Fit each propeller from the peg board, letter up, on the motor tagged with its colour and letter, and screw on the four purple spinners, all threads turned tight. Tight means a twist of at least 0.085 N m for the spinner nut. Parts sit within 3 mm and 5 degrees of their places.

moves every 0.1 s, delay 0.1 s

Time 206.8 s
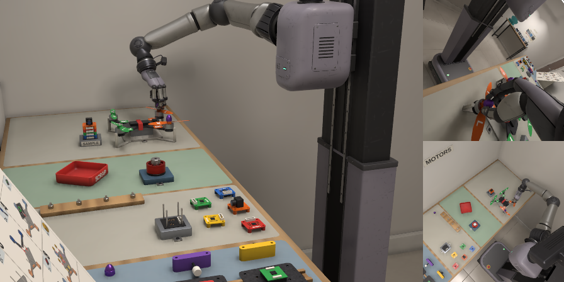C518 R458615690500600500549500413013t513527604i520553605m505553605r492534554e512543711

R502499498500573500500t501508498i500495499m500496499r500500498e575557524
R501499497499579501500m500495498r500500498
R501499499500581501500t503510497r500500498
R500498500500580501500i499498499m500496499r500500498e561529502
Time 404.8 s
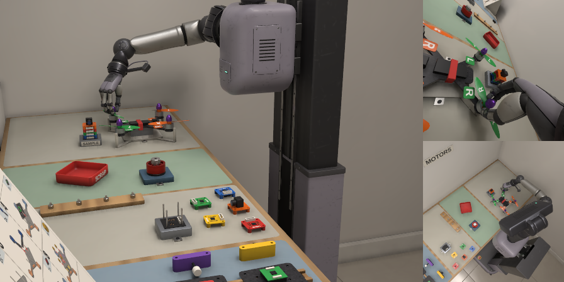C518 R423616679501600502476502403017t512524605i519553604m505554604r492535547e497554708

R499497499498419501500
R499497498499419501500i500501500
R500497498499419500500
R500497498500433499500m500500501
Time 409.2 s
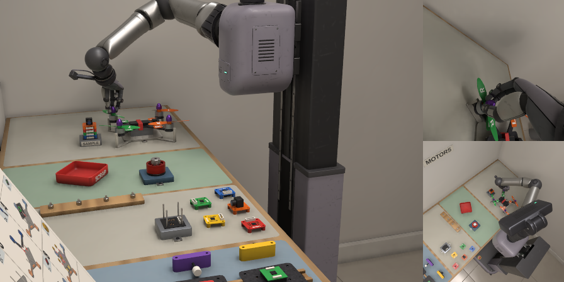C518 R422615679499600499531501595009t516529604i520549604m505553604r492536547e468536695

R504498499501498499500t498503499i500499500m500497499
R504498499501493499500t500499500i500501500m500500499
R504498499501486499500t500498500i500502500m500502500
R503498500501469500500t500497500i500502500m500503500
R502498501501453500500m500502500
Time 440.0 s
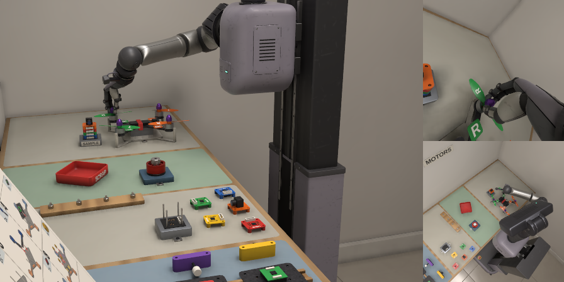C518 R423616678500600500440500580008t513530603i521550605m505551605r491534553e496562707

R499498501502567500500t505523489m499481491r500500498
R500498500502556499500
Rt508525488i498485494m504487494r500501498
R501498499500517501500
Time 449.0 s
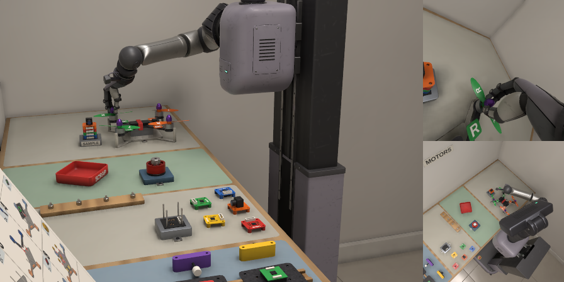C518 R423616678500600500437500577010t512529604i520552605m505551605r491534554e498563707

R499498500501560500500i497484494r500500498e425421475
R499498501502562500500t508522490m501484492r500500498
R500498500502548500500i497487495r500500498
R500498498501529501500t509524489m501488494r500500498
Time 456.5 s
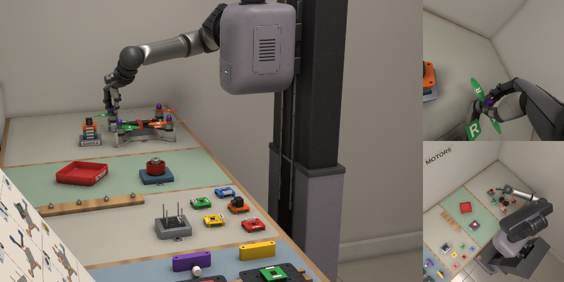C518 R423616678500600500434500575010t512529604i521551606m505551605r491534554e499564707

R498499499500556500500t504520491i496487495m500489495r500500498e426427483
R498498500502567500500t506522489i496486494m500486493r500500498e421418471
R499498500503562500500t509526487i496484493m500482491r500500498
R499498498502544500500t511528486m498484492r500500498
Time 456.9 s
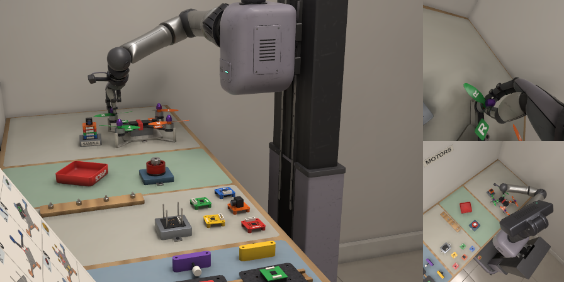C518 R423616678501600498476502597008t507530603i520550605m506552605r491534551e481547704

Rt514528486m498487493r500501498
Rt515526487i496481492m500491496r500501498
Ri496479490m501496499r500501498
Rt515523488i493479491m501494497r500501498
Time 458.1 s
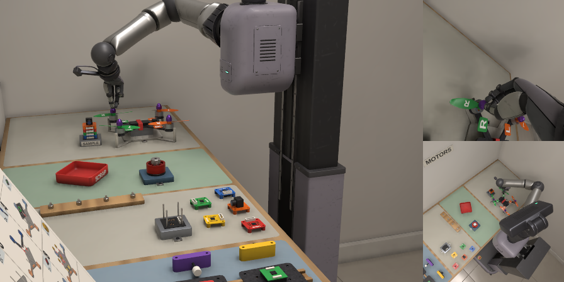C518 R423611678500600500514500599000t515536603i519545604m505543603r491536547e473538698

Rr500498508
R501498499
Rr500500503
hold
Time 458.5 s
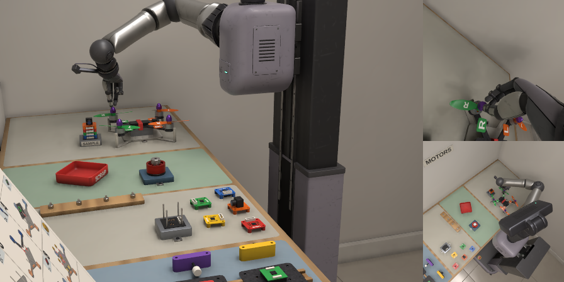C518 R423610678500600500514500599004t513531605i520547605m506547605r491534554e473538699

Rt500493500i500508500m500508500
Rt500490500i500511500m500511500
R500499499500496500500
R500499499500488500500
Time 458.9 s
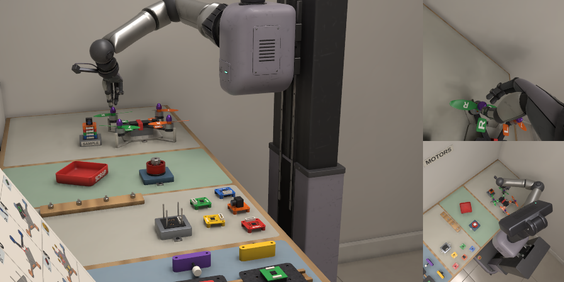C518 R422609678500600500513500599021t513523605i520556605m506557605r491534555e473538699

R501499500500477500500
R501499500500464500500
R501500500500454501500e550562522
R502500499500449501500
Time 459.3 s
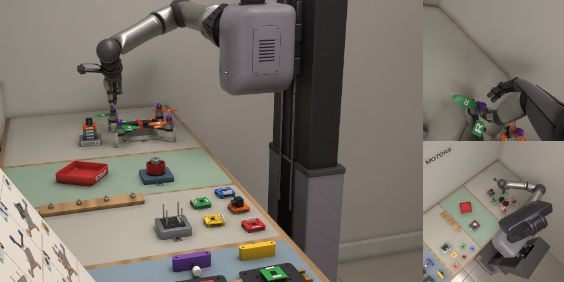C518 R422609679501600500488501599024t513521605i520558605m506558605r491534555e478543702

R502499500500452501500
R502498501501460501500
R501498502502471501500
hold
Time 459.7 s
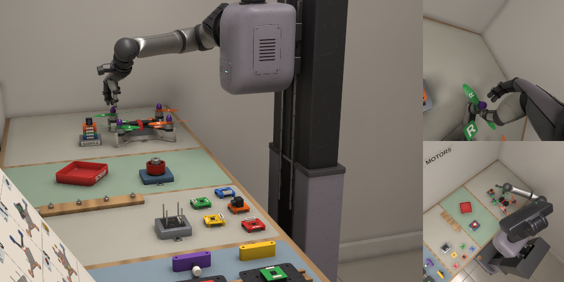C518 R423610678500600499442501581025t513521605i520558605m506558605r491534555e495563706

R500499501501492500500
hold
R500500499
hold
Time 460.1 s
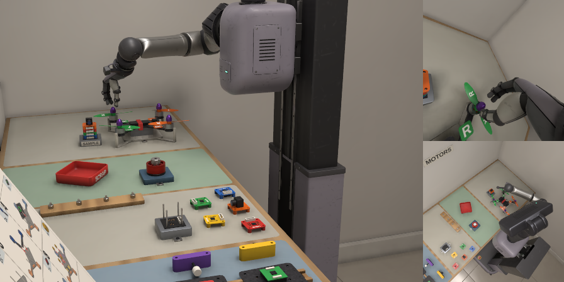C518 R423609679500600500433500575025t513521605i520558605m506558605r491534555e500566706

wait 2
R500503499
R500508499
R500512499
R500514499
R500513499
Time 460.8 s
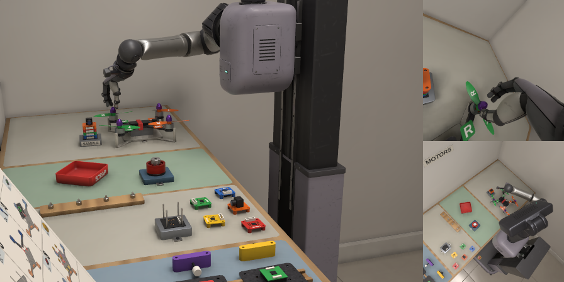C518 R423612679500600500433500575025t513521605i520558605m506558605r491534555e500566706

R500510498
R500506499
R500503499
hold
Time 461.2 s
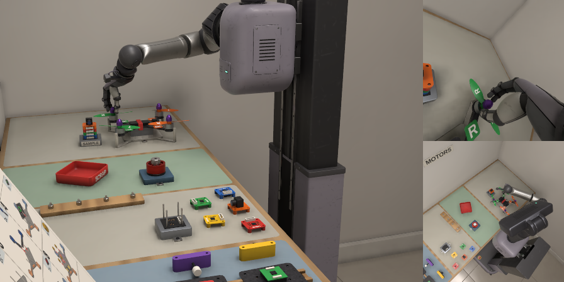C518 R423615679500600500434500575025t513521605i520558605m506558605r491534555e500565707

hold
hold
R500500498t500506500i500497500m500496500
R501500498i500496500m500495500
R501500497t500506500m500495500
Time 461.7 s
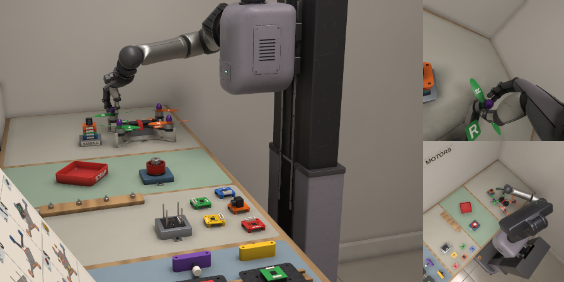C518 R423616679500600500433500575023t513522605i520557605m506557605r491534555e499565707

Rt500506500i500496500m500495500
Ri500496501m500495500
R500500498500502500500t500500499i500496500m499500499
R500500498500514500500t501508497i500498499m499496498
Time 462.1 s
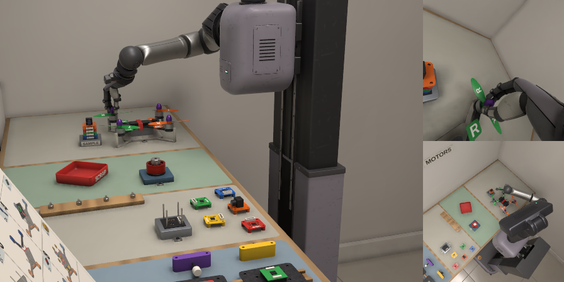C518 R423616678500600500433500575013t513527605i520553606m506553606r491534555e499565707

R500501497500528500500t502521491i499492496m499489495r500500498
R499500497500540500500t503526489i498489495m499486494
R499499500501546500500r500500498
R499498502501550500500t504525489i497488496m500483492r500500498e435421474
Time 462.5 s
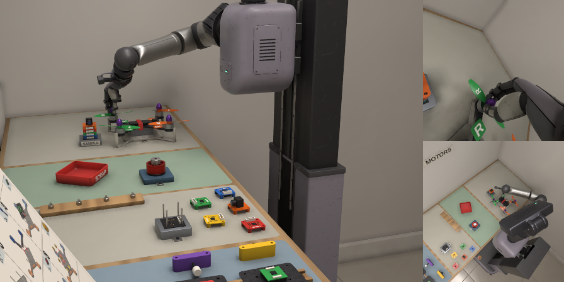C518 R423616678500600499452501587009t512531603i520552605m505554606r491534554e491559706

R499497502502551500500t505526487i497488495m500481491r500500498
R500498500501544500500t507526488i498489496m500482492r500500498
R500498499501528501500t510530484i498487495m501484492r500500498
Rt511531483i497486494r500500498
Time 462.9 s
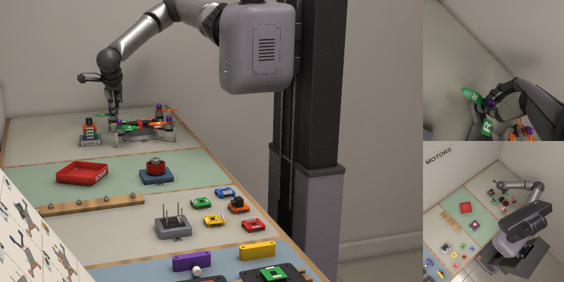C518 R422616678501600500501500600007t507531604i520550604m502550605r491534551e472537698

Rt512531483m499484491r500501498
Rr500501498
hold
R498499499499500500500
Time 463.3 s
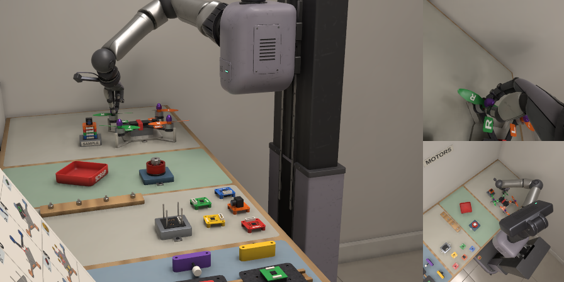C518 R423616678500600501514499599008t508531604i519552605m506551605r491535549e470535696

Rt513531483i498484493m499485492r500501498
hold
hold
Rt507517493i499492497m499492496r500500501
R499498500t499500500i500500501m499500500
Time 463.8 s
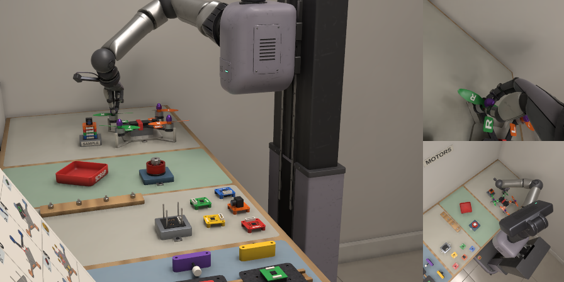C518 R423616678500600500514500599008t508531604i519552605m506551605r491536547e470535696

Rt500499500i500501500m500501500
R500499501500499500500t500498500i500503500m500502500
R500499500500494500500t501497500i500504500m500503500
R501499500500487500500m500503500
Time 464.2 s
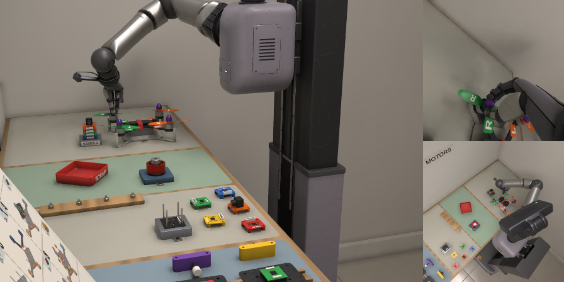C518 R423616679500600500514500599014t506527604i519554605m505553605r491536548e470536696

R501499500500476500500i499500500m500501500
R501500500500465500500i500497500e536537525
R501501497499456500500
R501501496499447500500t501500499e569583525
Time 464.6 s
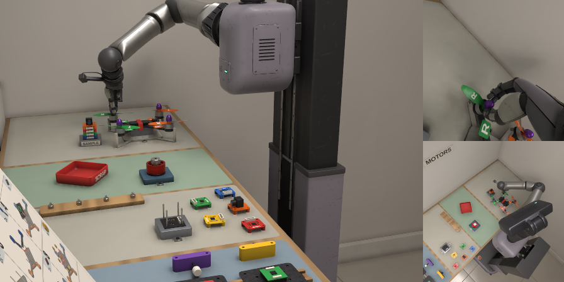C518 R423616679500600500487500599017t507525604i519554605m505555605r491536548e475539700

R501500498500443501500t501501499e573577515
R501498502502456502500t501499500r500499501
R501496504503474502500i500500499
hold
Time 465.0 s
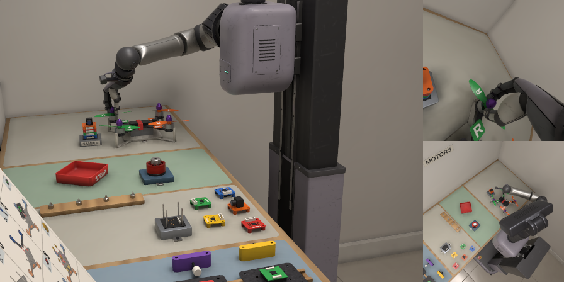C518 R423616678500600499438501578017t508525603i519554605m505555605r491536548e496562707

Rt500499500
Rt501498500r500500502
Rt502499501i500501501r500499504
Rt503499501m500501500r500499504
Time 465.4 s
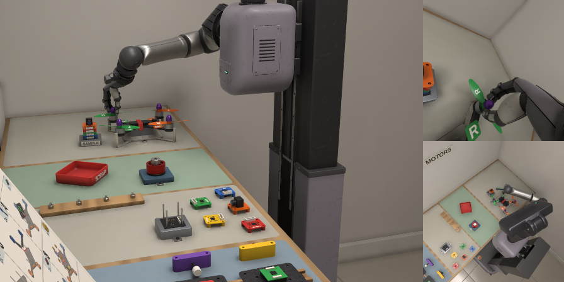C518 R423616679500600500433500574018t509523604i519554604m505555605r491535550e500565707

Rr500499504
Rt502500500i501501500
Rr500500502
Rt501505500i500495500m500496500
R501499498t501505500i500495500m500495500
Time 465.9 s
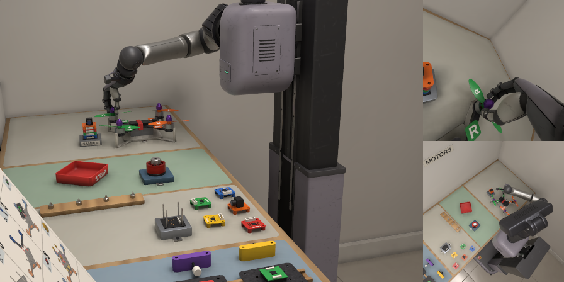C518 R423616679500600500433500574020t512523605i520555605m505556605r491534555e500565707

R501499497t501505500i500495500m500495500
R501499497t501500500i500497500m500495500
R501499497t501508498i499495499m500497499
Rt502521492i498489496m499491495r500500498
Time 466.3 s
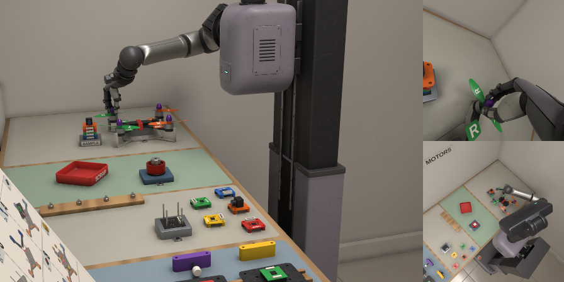C518 R423616679500600500433500575013t512526605i520552606m505552606r491534555e499564707

R501500497500502500500t504532484i497483492m499485491
R500500496500517500500t505533482i497482491m499483490r500500498
R499500496499535499500t505531483m499484491r500500498
R498499497500550500500t506530484i495482492r500500498
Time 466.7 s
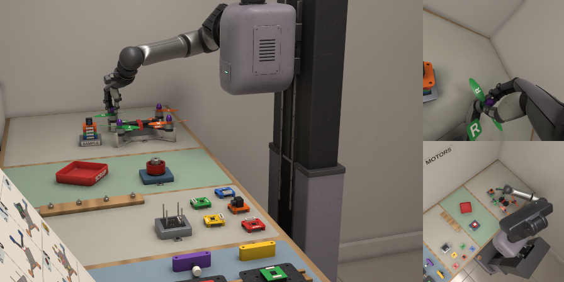C518 R423616678500600500436500577007t512530603i522550605m505550604r491534553e498564707

R498498499501558500500t507528485i493484493r500500498e425420475
R498497501502562500500t510527486i493489495m500480490r500500498
R499498500502549500500
R501498500501531500500t514527486i496492496m500478489r500501498
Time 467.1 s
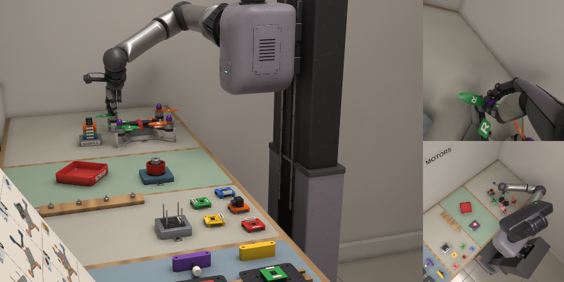C518 R422616678500600499487501599003t506533602i521543603m504554605r491534551e477542701

Ri498495497m500476487r500501498
hold
Rt516527486r500501498
hold
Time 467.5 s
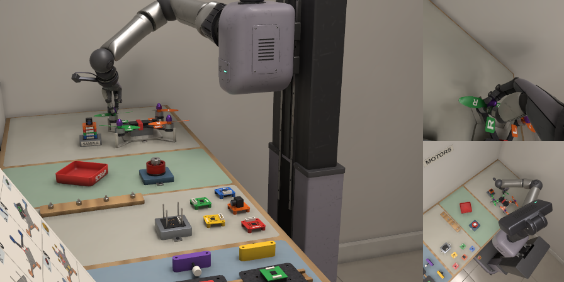C518 R422616678500600500513500599003t505533602i520542602m503555606r491535548e470537696

hold
R504492501
R505486500t502521488i498494497m501475486
R504481497t496517489i497487494m501483492
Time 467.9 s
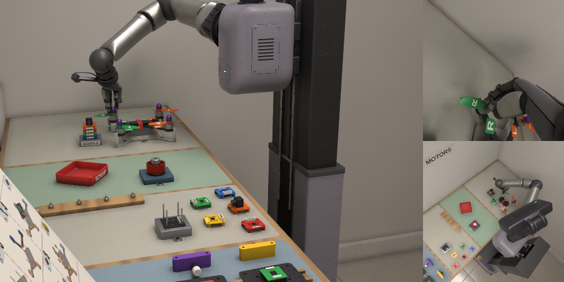C518 R422616679500600501514499599000t522543599i520546603m503551604r491536547e470537697

R502477495t495517490
R502478494t494515491i497486494m500487493
Rt496512493i498486495m500490495
Rt497510495i499486495m500501502
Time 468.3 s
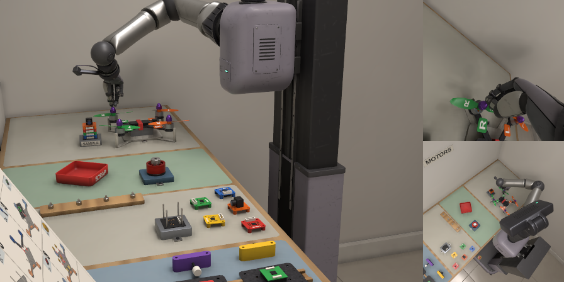C518 R423610678500600500514500599000t519544599i518549605m504537598r491536547e473537698

Rt494487506i503499501m501512508r500498508
Ri500499500
Rm501508504
hold
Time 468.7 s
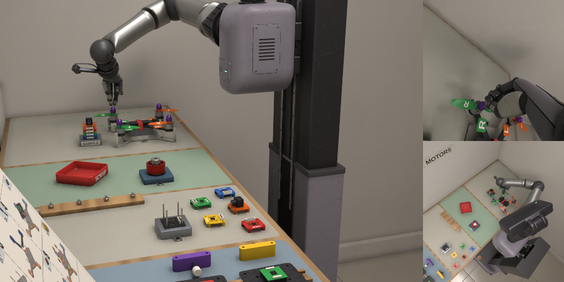C518 R422610678500600500514500599000t514536603i520548606m505545604r491534553e473537698

Rr500500501
hold
Rt500497500i500503500m500503500
Rt500489500i500510500m500510500
R501499499500499500500m500510500
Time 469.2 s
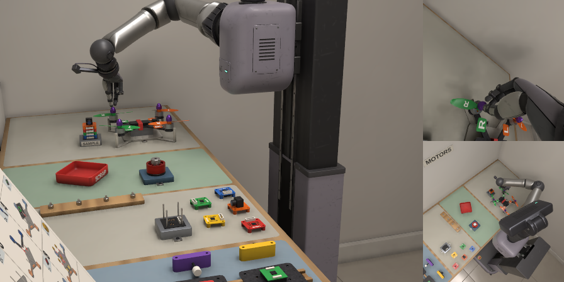C518 R422609678500600500514500599004t512531605i520548605m505548605r491534555e473537698

R501499499500492500500
R501499500500483500500
R501500500500470500500
R501500500500459500500
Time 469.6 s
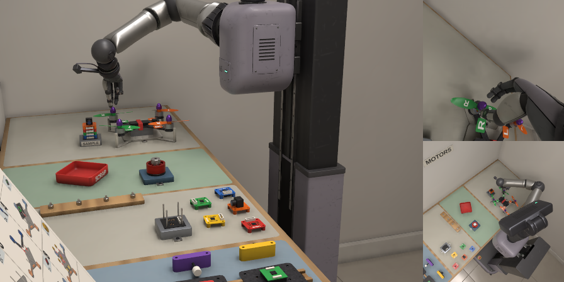C518 R422609678500600500507500600023t512521605i520557605m505558605r491534555e474538700

R501500499500451500500e556574520
R501500499500449501500
R501499501501456501500
R502498503501465501500
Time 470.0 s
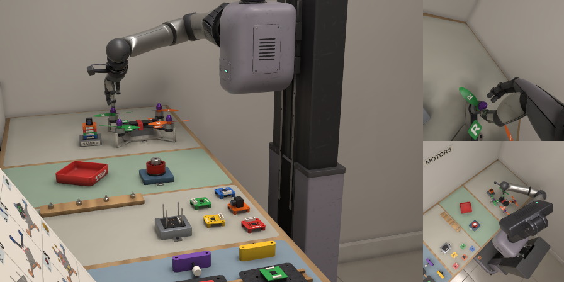C518 R423610678501600498460502592024t512521605i520557605m505558605r491534555e489557706

R501498502502478501500
hold
R500499500501495500500
hold
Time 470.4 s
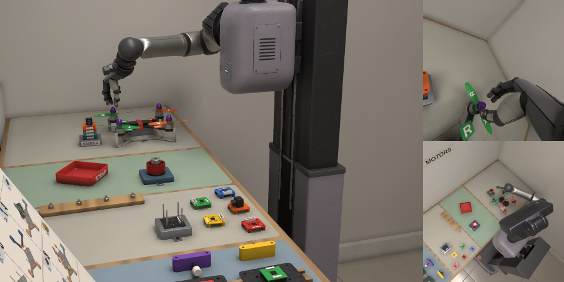C518 R423609679500600500434500575024t512521605i520557605m505558605r491534555e500566706

hold
hold
R500504498
R500509498
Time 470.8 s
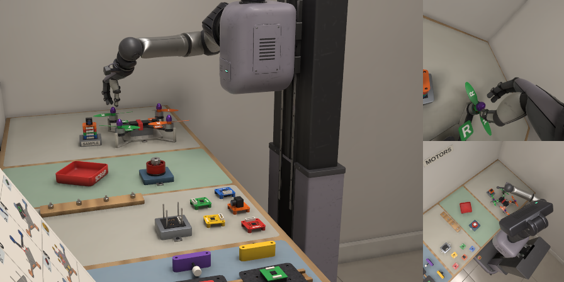C518 R423609679500600500433500574024t512521605i520557605m505558605r491534555e500566706

R500513498
R500515499
R501513499
R500510499
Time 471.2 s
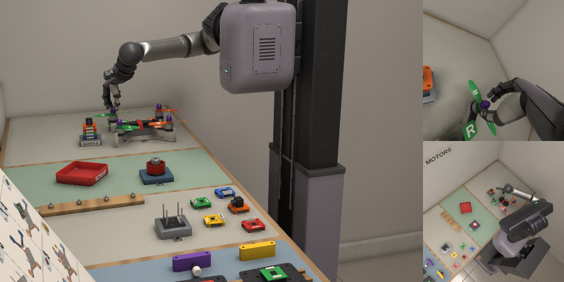C518 R423613679500600500433500574024t512521605i520557605m505558605r491534555e500566706

R500507499
R500503499
hold
hold
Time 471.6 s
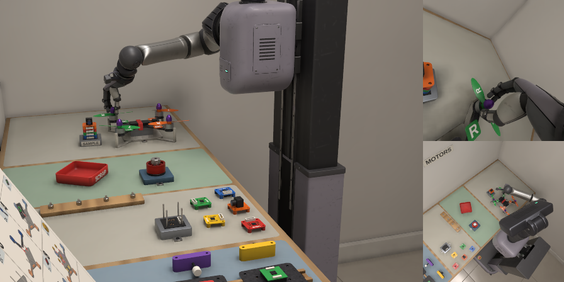C518 R423616679500600500433500574024t512521605i520557605m505558605r491534555e500566706

hold
R500500499t500506500i500495500m500495500
R500501498
Rt500506500i500495500m500495500
R501500497t500505500i500495500m500495500
Rt500499500i500495500m500495500
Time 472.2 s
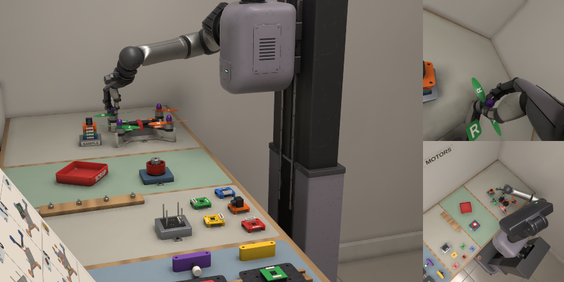C518 R423616678500600500433500574014t512526605i520553606m505553606r491534555e500565706

R501499498500502500500t501507498i500496499m500496498
R500500498499511500500t502520492i498490496m499490495r500500498
R500500497499522500500t504532484i497485493m499485491
R500500497500531500500t505533482i497483492m499483490r500500497e463475497
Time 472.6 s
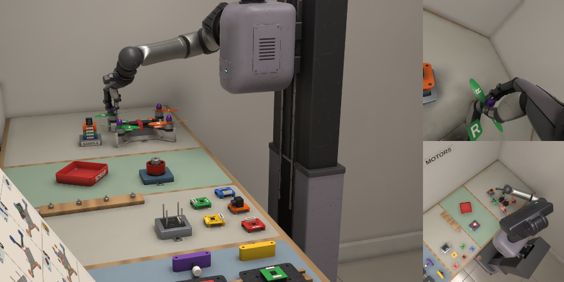C518 R423616678500600500437500578010t512529604i520551605m505552605r491534554e499565706

R499499497500535500500t506531483e452452494
R499498500501539500500t508530484m497481490r500500498e441426486
R499498501501542500500i495486493m495479489r500500498
R499498500501545500500t512529484i495487494r500500498
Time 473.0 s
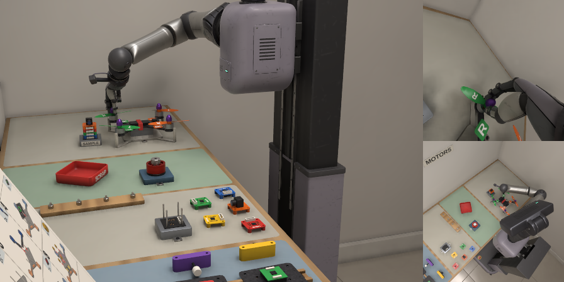C518 R423616678500600499470501595007t507531603i522548604m510554605r491534552e485553705

R499498498501542500500e456456469
R500498497500530501500t516530484i498486494m495481490r500501498
Rt518530483r500501498
hold
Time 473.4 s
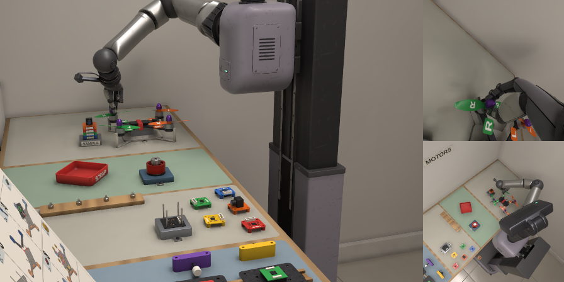C518 R423616678500600500510500599006t504532602i521548604m508552605r491534549e471535697

Rt519529484i495485493r500501498
R498498498
hold
Rt513519491i498487495m498490495
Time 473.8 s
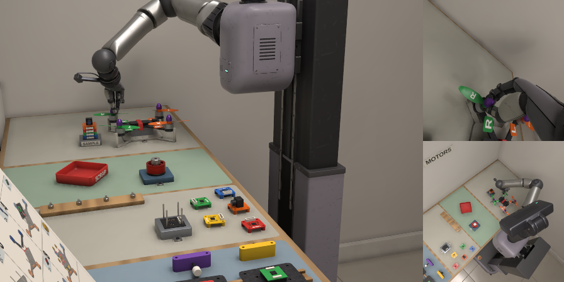C518 R424616678500600500514500599002t507534602i519552605m506545602r491536547e469534695

R494498499t501503499i501494498m501506503
R494498500t496497500i503498499m501510504r500500501
R495498501t497496500i501500499m501510503
Rt499496500i501501499m501509502
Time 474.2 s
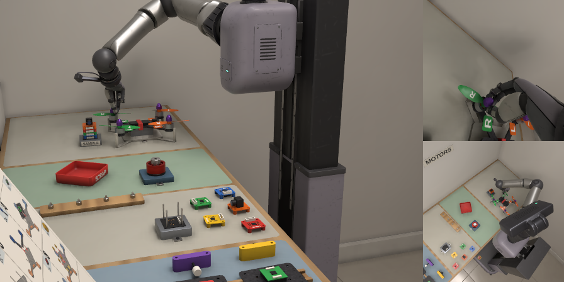C518 R423616678500600500515500599006t505532602i521553605m505548603r491536547e470534696

R498499500t501493501i501504500m501507501r500499501
R499497500t506484502i500511501m500514501r500499504
R501489500t508484502i499509501r500499505
R501477500t506490501m499505500r500499505
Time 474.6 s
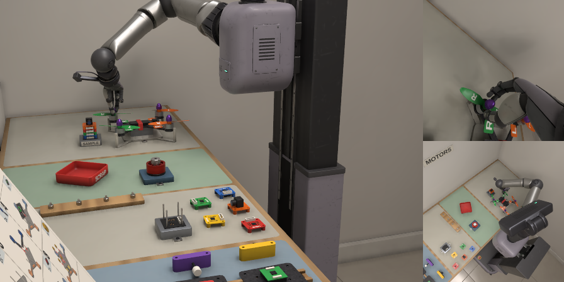C518 R422615679499600500514500599033t509518604i521562606m506564605r491534551e470534696

R501459499t503497500r500499504
R501447499
R501444499
R501452499t501500501
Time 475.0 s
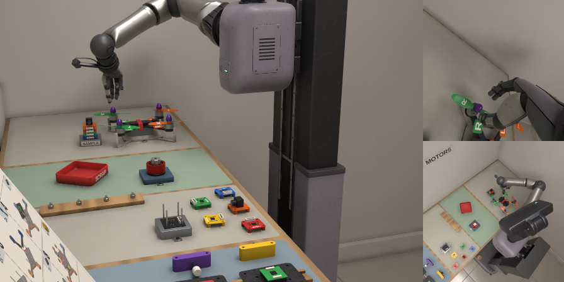C518 R422603679499600500514500599037t512515604i520564606m505564605r491533555e474534699

R501469499500500499500
R501484499
hold
hold
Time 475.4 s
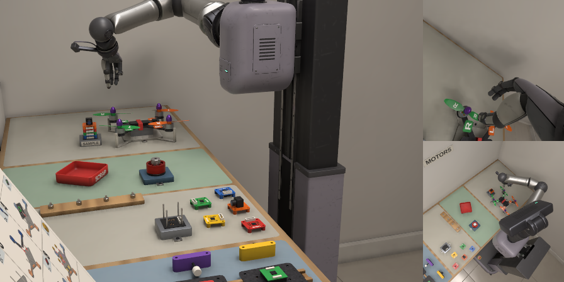C518 R423594679500600500514500599037t512514605i520564606m505564605r491533555e477534701

hold
hold
R500499499
hold
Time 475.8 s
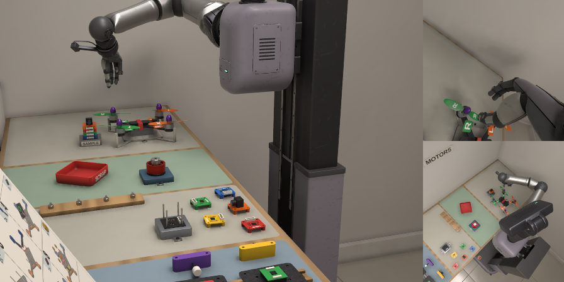C518 R423594679500600500514500599037t512515605i520564606m505564605r491533555e477534701

hold
hold
hold
hold
